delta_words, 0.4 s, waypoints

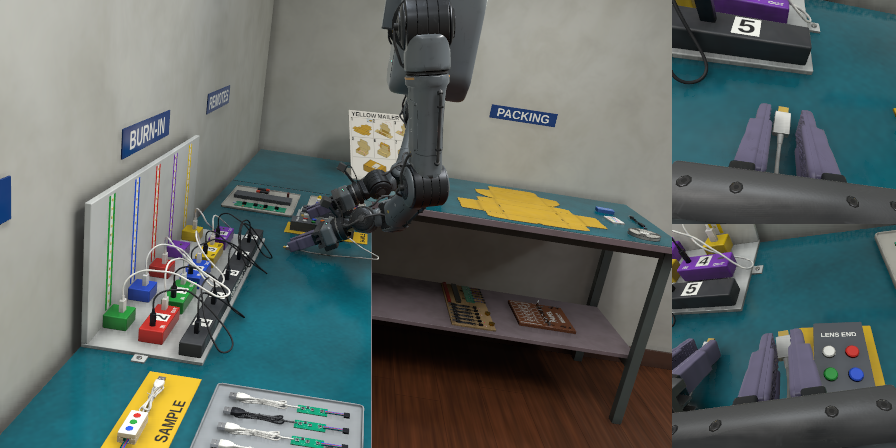R 7 536 1799, -86 50 -9, -11 0 99, 15. L -30 595 1668, -86 50 12, 14 -1 99, 27. Base. Camera 605, 4 30 95, 99 -14 0

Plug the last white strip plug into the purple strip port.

R right 0 close 15 L down 1 close 27 B500500500
